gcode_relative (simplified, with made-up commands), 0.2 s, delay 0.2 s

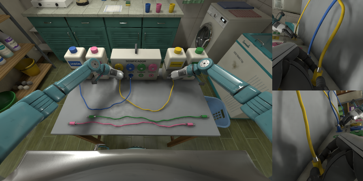R 584 -241 40, 54 9 -84, -16 99 0, 2, tips 19 34 106, 18 57 108, 7 45 62. L 586 104 41, 54 -12 -84, 21 98 -1, 2, tips 20 -35 106, 18 -58 108, 6 -46 63. Base. Head 0 56. Camera 112 0 579, 56 0 -83, 0 -100 0

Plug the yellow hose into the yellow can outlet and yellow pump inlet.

T1 G91 G1 X-3.9 Y0.7 Z-0.4 A0.0 B-0.5 C-0.8 S3.7
T1 M100 (thumb) 0.3 -8.1 3.1
T1 M100 (index) -1.6 8.1 4.1
T2 G91 G1 X-4.1 Y-1.0 Z0.3 A0.0 B-0.5 C0.8 S3.7
T2 M100 (thumb) 0.1 9.2 3.1
T2 M100 (index) -1.1 -9.0 3.1
M100 (base) 0.4 0.0 0.0
